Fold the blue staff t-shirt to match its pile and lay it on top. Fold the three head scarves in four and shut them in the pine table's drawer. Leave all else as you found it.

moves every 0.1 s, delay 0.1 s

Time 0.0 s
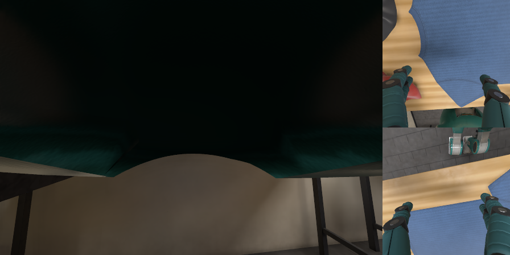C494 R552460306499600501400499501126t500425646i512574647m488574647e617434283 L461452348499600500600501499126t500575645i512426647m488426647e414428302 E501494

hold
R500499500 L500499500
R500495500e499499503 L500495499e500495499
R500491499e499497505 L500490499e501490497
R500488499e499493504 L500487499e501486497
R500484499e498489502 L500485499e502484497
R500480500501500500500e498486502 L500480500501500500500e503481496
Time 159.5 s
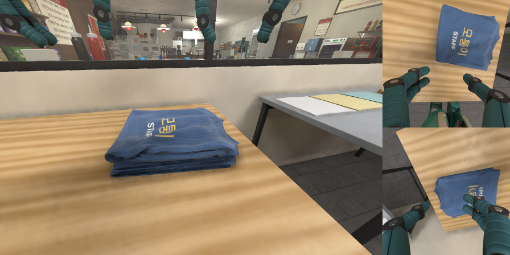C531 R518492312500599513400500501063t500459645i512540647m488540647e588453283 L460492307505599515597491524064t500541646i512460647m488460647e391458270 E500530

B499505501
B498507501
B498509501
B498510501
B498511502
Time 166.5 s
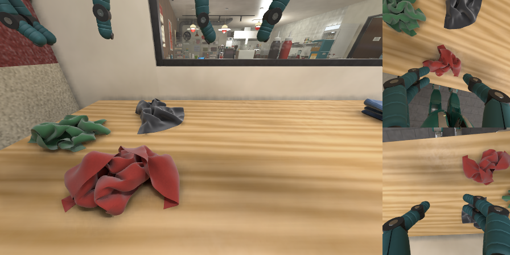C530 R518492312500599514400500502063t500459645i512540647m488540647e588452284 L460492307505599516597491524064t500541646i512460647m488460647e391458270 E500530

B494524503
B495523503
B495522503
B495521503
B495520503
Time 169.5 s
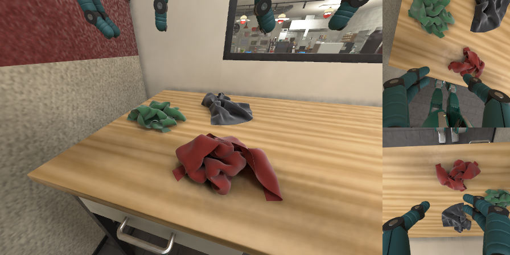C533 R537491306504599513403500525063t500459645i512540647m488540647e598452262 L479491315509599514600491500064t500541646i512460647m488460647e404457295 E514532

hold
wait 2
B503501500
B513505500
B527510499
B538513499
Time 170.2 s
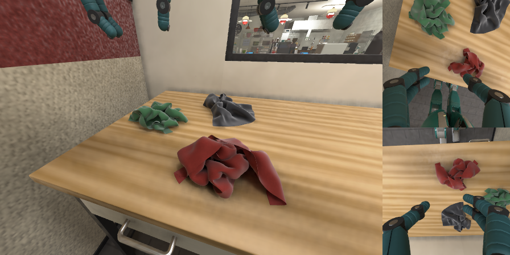C532 R538491305504599514403500526063t500459645i512540647m488540647e598452261 L480491315509599514600491500064t500541646i512460647m488460647e404457295 E514532

B539513499
B530510500
B514505500
hold
hold
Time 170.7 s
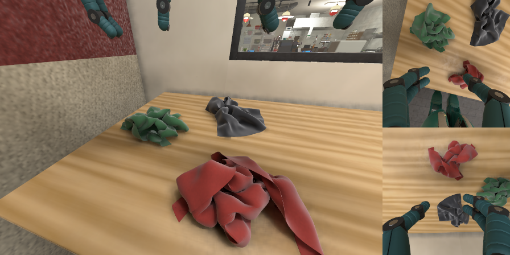C533 R538491306504599513403500526063t500459645i512540647m488540647e598451260 L480491315509599513600491500064t500541646i512460647m488460647e404457295 E514532

hold
hold
hold
hold
hold
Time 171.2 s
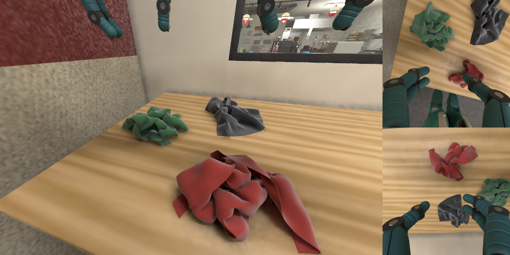C533 R538491306504599513403500526063t500459645i512540647m488540647e598452261 L480491315509599514600491500064t500541646i512460647m488460647e404457295 E514532

hold
hold
R500502502500497500500t500503500i500497500m500497500
R500505503499494500500t500512500i500488500m500488500e500496499
R500509506498490500500t500512500e500494499
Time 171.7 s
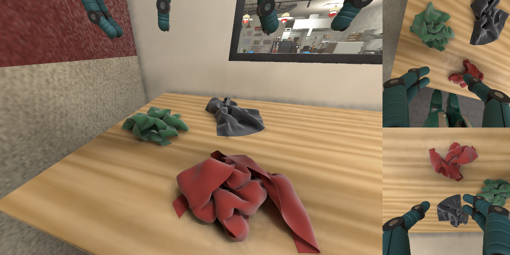C533 R538492306503599513403500523061t500461645i512539647m488539647e598452261 L480491315509599514600491500064t500541646i512460647m488460647e404457295 E514532

R500512508498486500500t500512500i500488500m500488500e499500501
R500515509498484500500t500502500i500499500m500499500
R499515509498483499500t500510497i500492498m500492498
R498516509498484499500t500503500i500496500m500496500
R498517509498484500500t500504500i500495500m500495500
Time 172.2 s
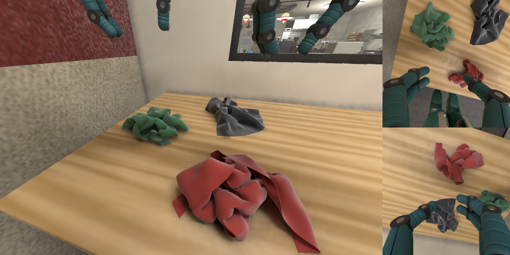C533 R537499310501600509400502495033t500476644i512525646m488525646e597453262 L480491315509599514600491500064t500541646i512460647m488460647e404457296 E514532

R498518509498484500500t500499501i500499500m500499500
R498518508499484500500t500513496i500490497m500491497
R497518508498484499500t500501500i500498500m500498500
R497518508498484499500t500507498i500494499m500494499
R496519508498484500500t500495503i500503502m500502502
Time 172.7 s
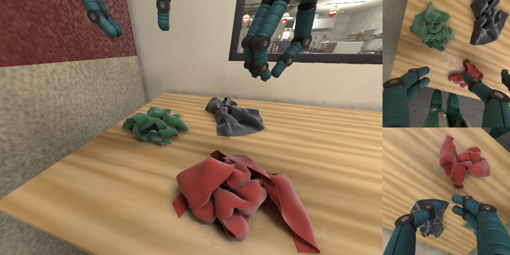C533 R536509315500600505406502465020t500482644i512519645m488519645e594459265 L480491315509599514600491500064t500541646i512460647m488460647e404457296 E514532

R496520508498484500500t500496502i500502501m500502501
R496520508498484500500
R496520508499484499500
R495521507499484499500
R495521507498484500500
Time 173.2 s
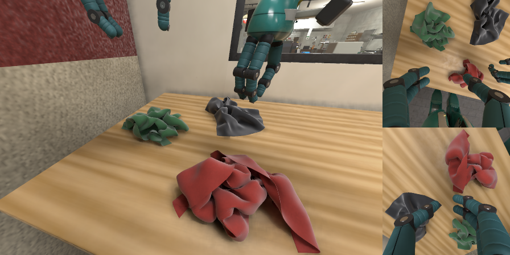C533 R534520319500600502422501438025t500478646i512520647m488521646e590465267 L480491315509599514600491500064t500541646i512460647m488460647e404457296 E514532

R495521507499484500500
R494522507500484500500
R493523507500484500500
R493524507500484500500
R492525507500484500500
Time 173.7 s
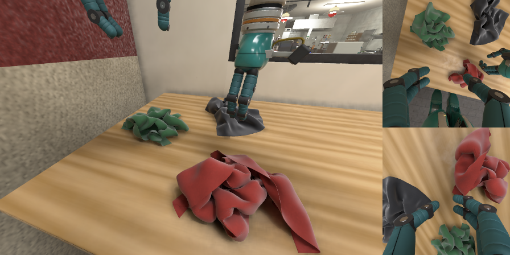C533 R531533323500600500445500417025t500478646i512520647m488521646e584472270 L480491315509599514600491500064t500541646i512460647m488460647e404457296 E514532

R492526507500485500500
R491526507501484500500
R492526506501485500500
R494520505500488500500
R495513503500492500500
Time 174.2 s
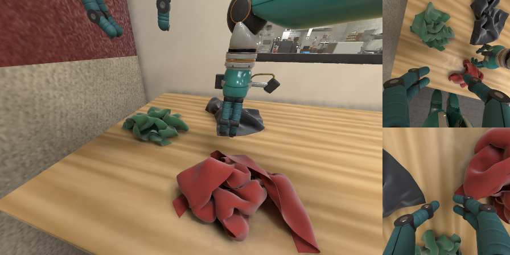C533 R526547327500600500471500404025t500478646i512521647m488521646e577480271 L480491315509599514600491500064t500541646i512460647m488460647e404457296 E514532

R497506501
R500502500
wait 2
L500500500
hold
R500500500500499500500
R500501502
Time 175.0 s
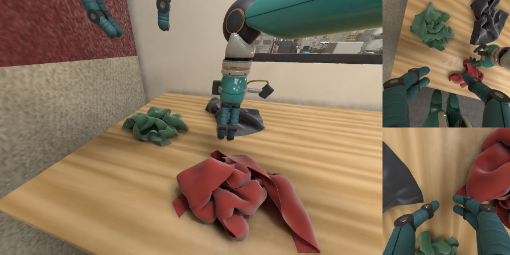C533 R525549327500600500476500403025t500478646i512521647m488521646e575481272 L480491315509599514600491500064t500541646i512460647m488460647e404457296 E514532

R499503505500498501500
R497505508500495501500
R497508510500493500500
R498511509500491500500
R498513505501490500500
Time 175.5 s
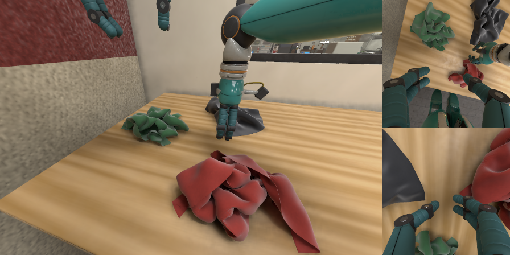C533 R525551330500600500483499401025t500478646i512521647m488521646e571483272 L480491315509599514600491500064t500541646i512460647m488460647e404457296 E514532

R499514500501491500500
R499514496500492500500
R499511492500493500500
R498507489500494500500
R500504487
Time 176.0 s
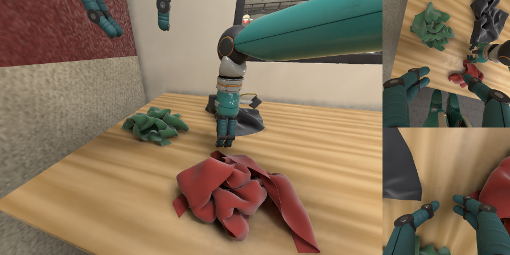C533 R524558330500600500500500400025t500478646i512521647m488521646e569486272 L480491315509599514600491500064t500541646i512460647m488460647e404457296 E514532

R500502485500499500500
R501501485
R500501485
R501501485
R501500485
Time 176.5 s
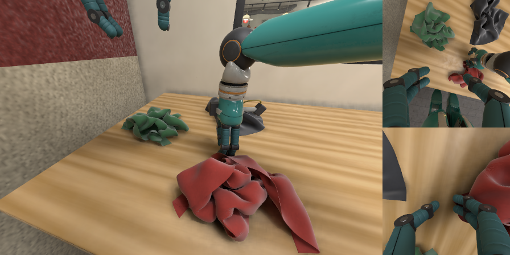C533 R524560322500600500503500400025t500478646i512521647m488521646e576488270 L480491315509599514600491500064t500541646i512460647m488460647e404457296 E514532

R501500485e510497497
R500500485
R500499489
R500501493
R501500497
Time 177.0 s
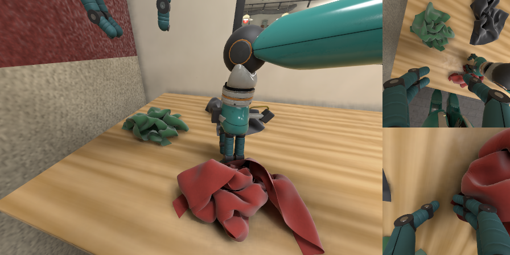C533 R524560314500600500503500400025t500478646i512521647m488521646e582487268 L480491315509599514600491500064t500541646i512460647m488460647e404457296 E514532

hold
hold
hold
R499503499
R498505499
hold
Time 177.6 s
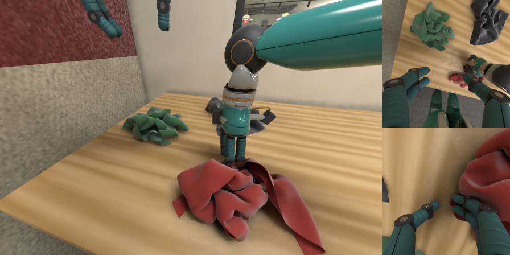C533 R524561313500600500503500400025t500478646i512521647m488521646e582488268 L480491315509599514600491500064t500541646i512460647m488460647e404457296 E514532

hold
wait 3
R500501500
R500502500
R500502500
R500502500
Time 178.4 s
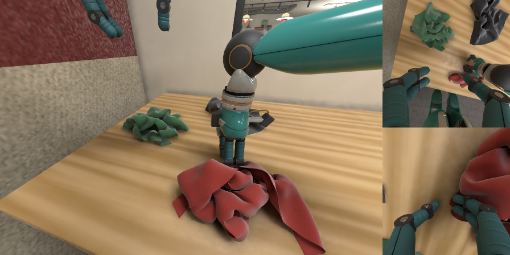C533 R524562313500600500503500400025t500478646i512520647m488521646e582488268 L480491315509599514600491500064t500541646i512460647m488460647e404457296 E514532

hold
R500502500i500501500
Rm500501501
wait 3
R501502503
R503502506
R505501509i500501501m500501501
R506501511
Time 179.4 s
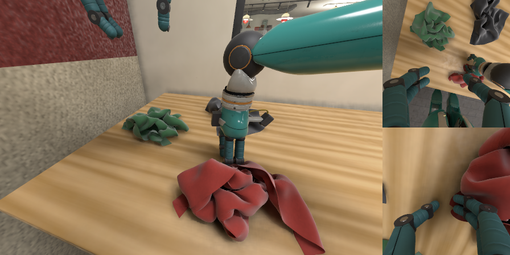C533 R524562314499600500503500400026t500478646i512521646m488521646e581488268 L480491315509599514600491500064t500541646i512460647m488460647e405457296 E514532

R506502512
R506502513
R506502513
R506501513i500499500
R506501513m500499500
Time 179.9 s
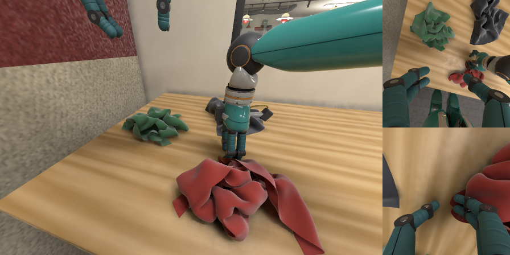C533 R527562320500600499503499400027t500478646i512522647m488522647e579488269 L480491315509599514600491500064t500541646i512460647m488460647e404457296 E514532

R506501513i500498499
R506501513
R506501513
R505501513
R504501511
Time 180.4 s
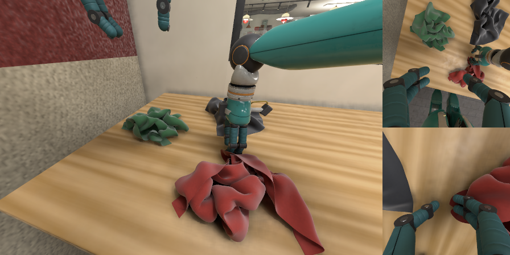C533 R530562327500600499503499400026t500478646i512521646m488521647e576488270 L480491315509599514600491500064t500541646i512460647m488460647e404457296 E514532

R502501506
R501501502
hold
hold
R501499501500502500500
R501496502500503500500
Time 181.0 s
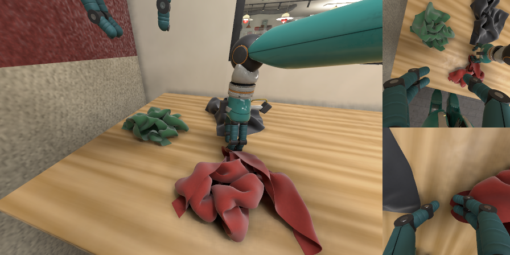C533 R531562330500600500503500400026t500478646i512521646m488521647e574488270 L480491315509599514600491500064t500541646i512460647m488460647e404457296 E514532

R501491504501505499500
R501487504501507499500
R501488502500511500500
R500491501500514500500
R500493501500516500500
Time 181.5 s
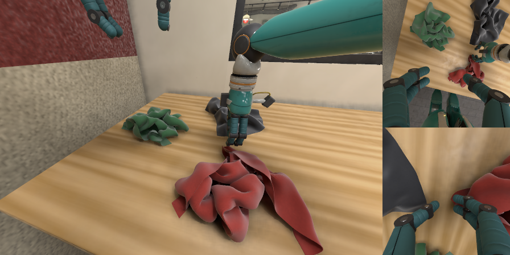C533 R532557331500600500490500400026t500478646i512521646m488521647e575485271 L480491315509599514600491500064t500541646i512460647m488460647e404457296 E514532

R500493500500516500500
R500494499500516500500
R500494500500516500500
R500495500500516500500
R500495500500516500500
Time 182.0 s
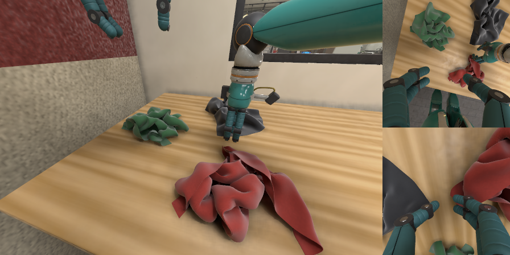C533 R532553331500600500461500408026t500478646i512521646m488521647e575484271 L480491315509599514600491500064t500541646i512460647m488460647e404457296 E514532

R501495499500516500500
R501495499500516500500
R500496499500516500500e501495501
R499496499500516500500
R500495500500515500500
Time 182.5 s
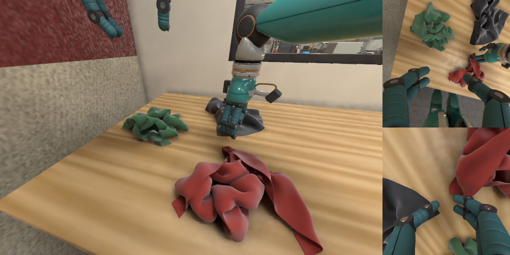C533 R532550331500600501432501427026t500478646i512521646m488521647e577482271 L480491315509599514600491500064t500541646i512460647m488460647e404457295 E514532

R500496499500515500500
R500497499500516500500
R500498499500516500500
R500498499500516500500
R500497498500516500500
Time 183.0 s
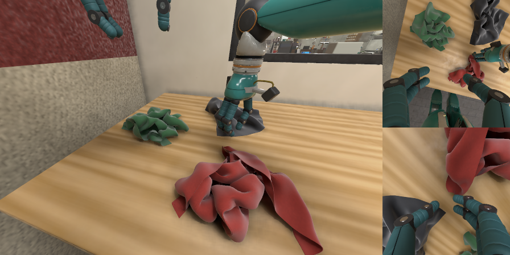C533 R532548330500600501415501448026t500478646i512521646m488521647e577482271 L480491315509599514600491500064t500541646i512460647m488460647e404457296 E514532

R500498498500516500500
R501499498500516500500
R501499498499516500500
R500499498499515500500
R499500498500512500500
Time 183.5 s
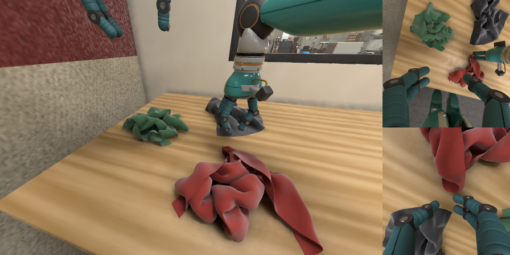C533 R532547329501600500403501477026t500478646i512521646m488521647e578483270 L480491315509599514600491500064t500541646i512460647m488460647e404457296 E514532

R500500498500508500500
hold
R500500500
hold
hold
R498501499500501500500
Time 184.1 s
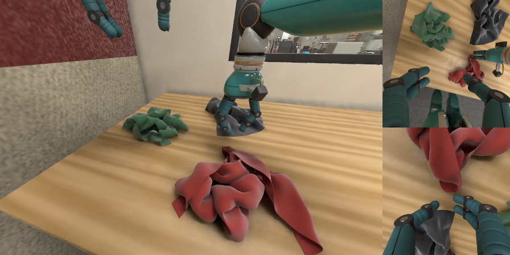C533 R532547329500600500401500490026t500478646i512521646m488521647e578483270 L480491315509599514600491500064t500541646i512460647m488460647e404457296 E514532

R495502498500503500500
R492504496500506500500
R490505494500508500500
R489506493500509500500
R490508494500510501500
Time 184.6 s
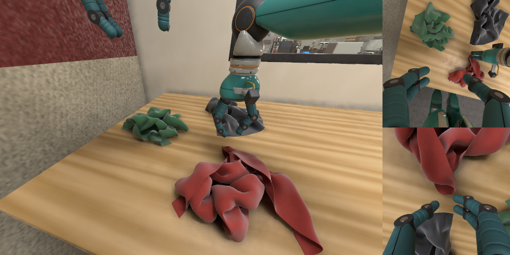C533 R528549327500600500400500500026t500478646i512521646m488521647e577485270 L480491315509599514600491500064t500541646i512460647m488460647e404457296 E514532

R492510495500510501500
R494511496500510500500
R496513497500508500500e499504499
R499514498500505500500
R500514499500503500500
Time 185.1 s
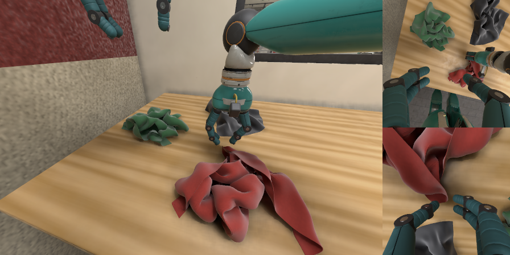C533 R525554324500600500401500516026t500478646i512521646m488521647e576488270 L480491315509599514600491500064t500541646i512460647m488460647e404457296 E514532

R500514499500503500500
R500511499
R500507499
hold
hold
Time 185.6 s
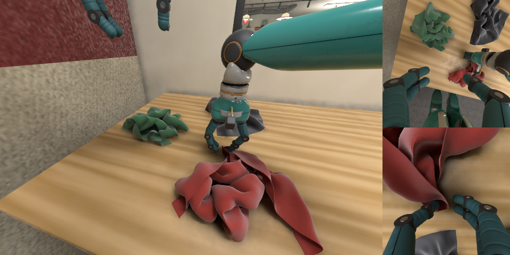C533 R525561324500600500402500520026t500478646i512521646m488521647e575491269 L480491315509599514600491500064t500541646i512460647m488460647e404457296 E514532

R500500500
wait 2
R500501500
R500502500
R500503500
R500503500
R500502500
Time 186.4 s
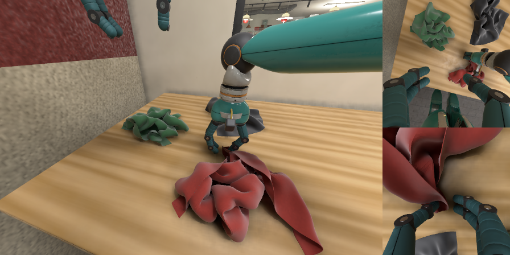C533 R525562324500600500402500520026t500478646i512521646m488521647e575491269 L480491315509599514600491500064t500541646i512460647m488460647e404457296 E514532

R500503500
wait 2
Rt500505500i500496500m500494500
R500502500
Rt500505500i500496500m500494500
Rt500505500i500496500m500494499
Rt500504500i500496500m500494499
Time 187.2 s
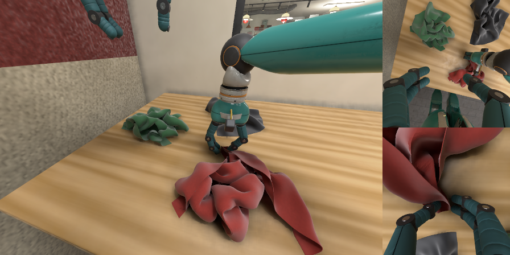C533 R525562324500600500402500520017t500482645i512517646m488516647e575491269 L480491315509599514600491500064t500541646i512460647m488460647e404457296 E514532

Rt500504500i500496500m500495500
R500501500t500504500i500496500m500495500
Rt500504500i500496500m500496500
R499502500t500504500i500496500m500495500
Rt500504500i500495500m500495500
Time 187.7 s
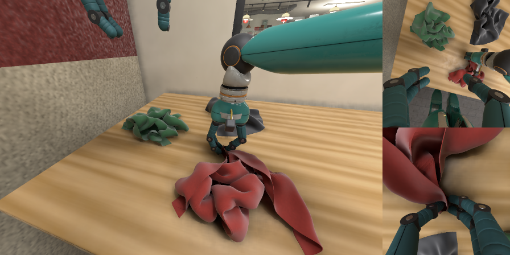C533 R525562324500600500402500520005t500488645i512512646m488508647e575491269 L480491315509599514600491500064t500541646i512460647m488460647e404457296 E514532

R500502500t500504500i500495500m500495500
Rt500505500i500495500m500495500
Rt500499500i500494500m500496500
Rt500499500i500494500
Ri500494499
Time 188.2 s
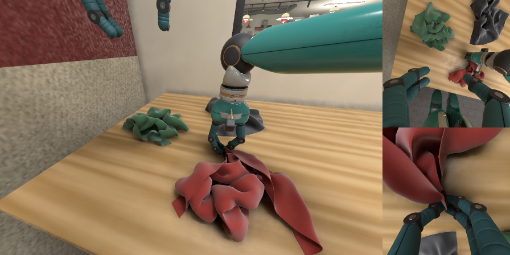C533 R525562324500600500402500520000t500490646i512507647m488503647e575491269 L480491315509599514600491500064t500541646i512460647m488460647e404457296 E514532

R501502500500501500500t500507497i500495497m500494497
Rt500520490i500486492m500485492
Rt500531481i500478486m500476485
Rt500532479i500474485m500475484
hold
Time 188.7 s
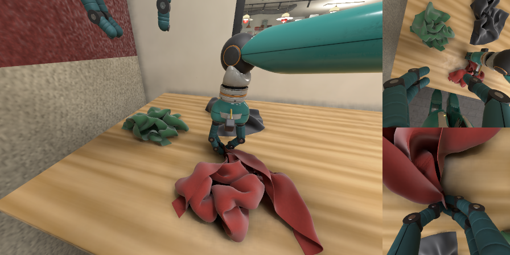C533 R525562324500600500402500521000t500492644i512505646m488498645e575491269 L480491315509599514600491500064t500541646i512460647m488460647e404457296 E514532

Ri500475485
hold
R500503500
hold
hold
hold
hold
R500502499
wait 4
R501499500
R502496499
R503490499
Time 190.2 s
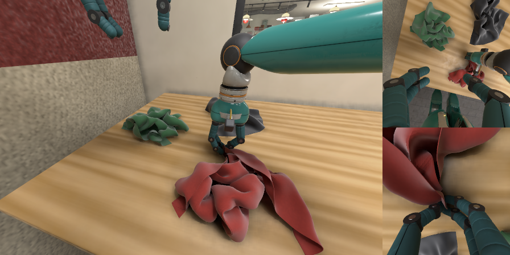C533 R525561324500600500402500521000t500492644i512505646m488498645e575491269 L480491315509599514600491500064t500541646i512460647m488460647e404457296 E514532

R503485499500499500500
R503484498500497500500
R505485497500496500500
R507486497500496500500
R508486496500496500500
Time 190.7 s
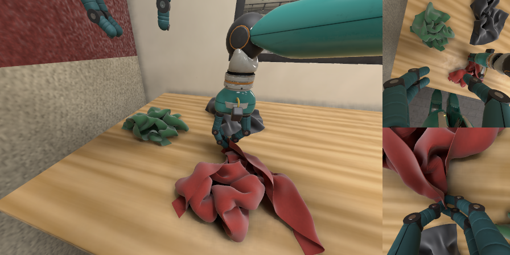C533 R527554323500600500401500517000t500492644i512505646m488497645e579488269 L480491315509599514600491500064t500541646i512460647m488460647e404457296 E514532

R510487495499496500500
R510488495499496500500
R511489495500496500500
R511490494500496500500
R509493495500497500500
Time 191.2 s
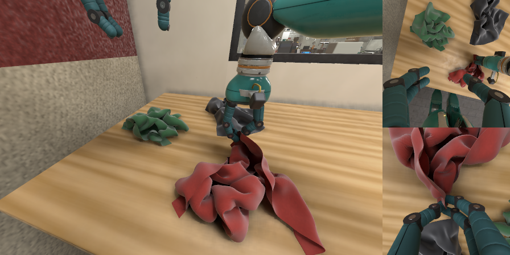C533 R532547320500600500400500510000t500492644i512505646m488497645e585484267 L480491315509599514600491500064t500541646i512460647m488460647e404457296 E514532

R506496497500498500500
hold
hold
R500500500
hold
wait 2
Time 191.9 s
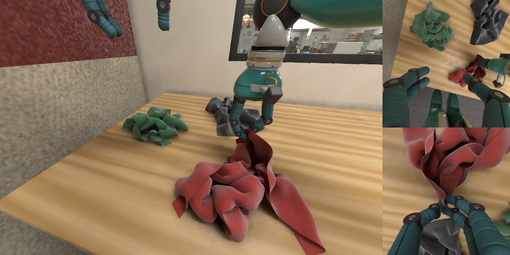C533 R535545319500600500400500506000t500493644i512505646m488497645e588483266 L480491315509599514600491500064t500541646i512460647m488460647e404457296 E514532

hold
hold
hold
hold
hold
Rm500479486
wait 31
R503500499500503500500
R506499498500506500500
R511498496500511500500
R514498494500515500500
R516498493500516500500
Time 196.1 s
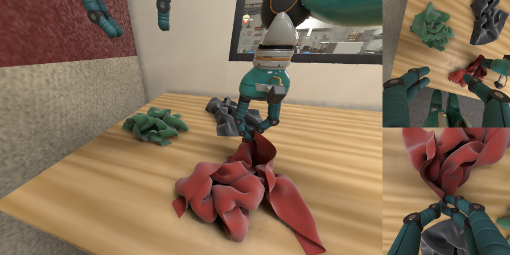C533 R538544318500600500402500519000t500493644i512505646m488497645e591483265 L480491315509599514600491500064t500541646i512460647m488460647e404457296 E514532

R515498493499516500500
R515498494499517499500
R515498494500517499500e513496493
R516498494500517500500
R516497494500517500500
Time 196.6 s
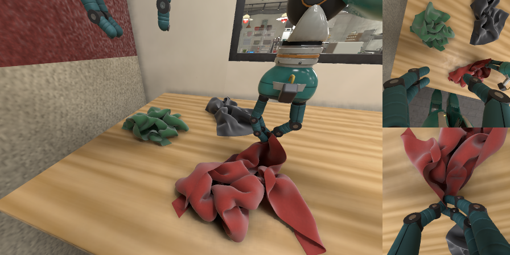C533 R547543314501600500413500549000t500493644i512505646m488496645e598483261 L480491315509599514600491500064t500541646i512460647m488460647e404457296 E514532

R515497494500517500500
R515498494500516500500
R515498494499516500500
R515498494499517500500
R516498494500517500500
